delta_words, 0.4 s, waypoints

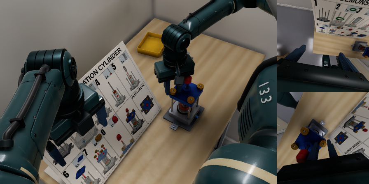R 71 646 557, 0 100 1, -96 0 -28, 28. L -150 478 282, 0 100 0, 64 0 77, 110. Base. Camera 794, -5 76 65, 100 6 0

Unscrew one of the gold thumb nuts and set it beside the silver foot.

R right 0 tipnear 1 cw 54 L down 1 tipaway 0 B500500500
